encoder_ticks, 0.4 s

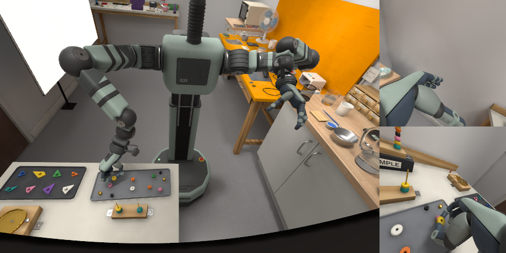R joints 112 39 35 117 59 41 50, 482 -309 35, 28 17 -95, 50 -87 -1, 7, tips 15 25 90, 15 52 92, 6 37 55, -8 35 50. L joints 135 80 85 143 76 19 43, 455 259 352, 60 -61 -52, -68 -73 7, 81, tips 13 10 103, 18 -89 104, 3 -89 105, -11 -90 102. Torso joints 774. Base. Camera 861 -95 682, -72 11 -68, 7 99 9
3321,2493,2441,3382,2721,2512,2622,7,15,25,90,15,52,92,6,37,55,-8,35,50,3583,2962,3015,3681,2913,2260,2534,81,13,10,103,18,-89,104,3,-89,105,-11,-90,102,774,0,0,2048

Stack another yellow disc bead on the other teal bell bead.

3315,2335,2549,3235,2798,2361,2659,3,15,27,89,15,49,91,5,37,56,-8,35,50,3584,2963,3015,3682,2913,2260,2535,81,13,10,103,18,-89,104,3,-89,105,-11,-90,102,774,0,0,2048
